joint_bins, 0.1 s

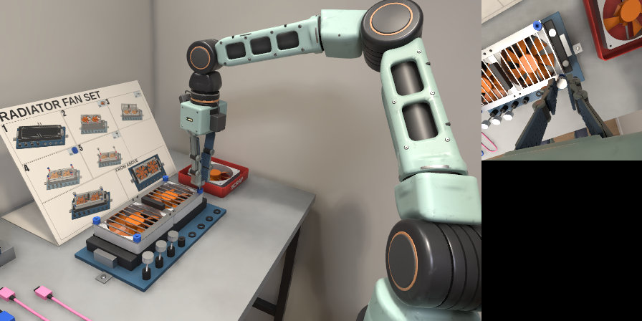R joints 54 45 64 89 -42 73 -165, 546 -124 114, 1 0 -100, 2 -100 0, 19. Torso joints 234. Base. Camera 54 441 505, 51 -75 -42, -80 -59 9

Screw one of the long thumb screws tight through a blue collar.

126 126 124 128 131 126 143 22 128 128 128 128
